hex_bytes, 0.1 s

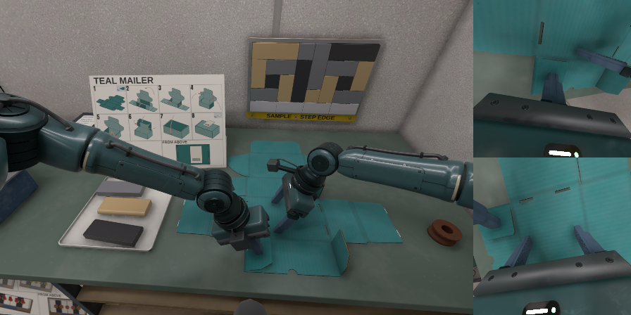R 108 493 372, -38 92 3, 6 -1 100, 84. L 49 490 272, 42 91 -2, 91 -42 -5, 0. Base. Camera 1381, 0 63 78, 100 0 0

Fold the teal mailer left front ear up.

8008008008008008003DE84384270F85C7F87FCFF4800800800
